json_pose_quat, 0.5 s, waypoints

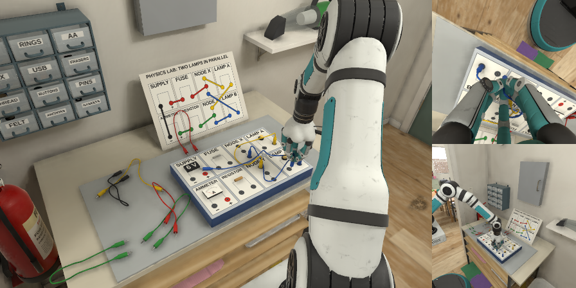R 490 -370 130, 0 0 -100, 40 92 0, 1, tips 0 -9 147, 8 -3 146, 5 6 147, -5 7 147, -8 -4 147. Base. Camera -35 255 811, 66 -41 -63, -52 -85 1
{"arm": {"position": [0.490, -0.370, 0.130], "rotation": [0.000, 0.203, 0.979, 0.002], "gripper": 0.001, "thumb": [0.000, -0.009, 0.147], "index": [0.008, -0.003, 0.146], "middle": [0.005, 0.006, 0.147], "ring": [-0.005, 0.007, 0.147], "little": [-0.008, -0.004, 0.147]}, "base": [0.000, 0.000, 0.000]}

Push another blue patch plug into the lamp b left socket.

{"arm": {"position": [0.492, -0.369, 0.126], "rotation": [0.001, 0.204, 0.979, 0.001], "gripper": 0.000, "thumb": [0.000, 0.002, 0.140], "index": [-0.004, 0.001, 0.139], "middle": [-0.004, -0.006, 0.137], "ring": [0.005, -0.006, 0.136], "little": [0.007, 0.000, 0.138]}}
